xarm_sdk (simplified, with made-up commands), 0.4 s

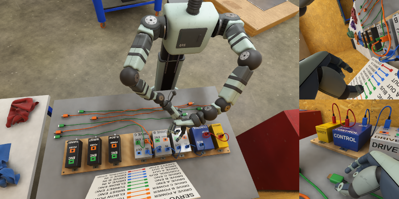R 407 -31 845, -12 73 -67, 99 15 -1, 15, tips 13 20 105, 13 58 105, 5 36 63, -8 34 56. L 604 -167 1050, 70 -50 -52, 48 86 -18, 20, tips 12 -17 105, 12 -62 105, 5 -36 62, -8 -34 55. Base. Camera 793 -331 1778, -48 10 -87, 13 99 4
right.set_servo_cartesian([406.7, -30.9, 844.5, -179.4, -48.0, 98.4])
right.set_gripper_position(160)
right.move_thumb(12.8, 19.7, 104.9)
right.move_index(12.6, 58.5, 105.4)
right.move_middle(5.2, 36.4, 62.6)
right.move_ring(-8.2, 33.8, 55.6)
left.set_servo_cartesian([604.5, -166.6, 1050.2, -160.6, 56.8, 167.5])
left.set_gripper_position(208)
left.move_thumb(12.1, -16.8, 104.6)
left.move_index(12.5, -61.9, 105.3)
left.move_middle(5.5, -36.4, 62.2)
left.move_ring(-8.3, -34.0, 55.1)
base.move(0.0, 0.0, 0.0)

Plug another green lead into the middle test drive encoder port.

right.set_servo_cartesian([405.2, -16.3, 829.3, -179.5, -48.0, 98.4])
right.set_gripper_position(162)
right.move_thumb(12.9, 19.5, 104.9)
right.move_index(13.0, 59.6, 105.8)
right.move_middle(5.2, 37.1, 62.4)
right.move_ring(-8.2, 33.8, 55.9)
left.set_servo_cartesian([604.8, -165.9, 1050.1, -160.5, 56.7, 167.5])
left.set_gripper_position(207)
left.move_thumb(12.0, -16.9, 104.6)
left.move_index(12.4, -61.7, 105.3)
left.move_middle(5.5, -36.4, 62.4)
left.move_ring(-8.3, -34.0, 55.2)
base.move(0.0, -0.1, 0.0)
